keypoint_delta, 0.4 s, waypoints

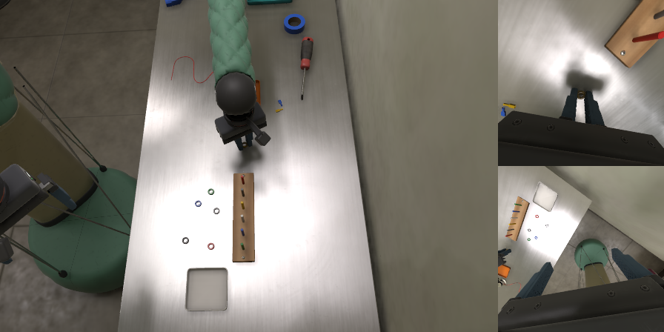R -374 583 191, 0 100 0, -70 0 -71, 110. L -76 893 506, 0 100 0, -91 0 -42, 15. Camera 905, -6 89 44, 100 7 0

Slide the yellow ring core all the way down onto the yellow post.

R500500500500500500500500500 L500493499513500507487500494
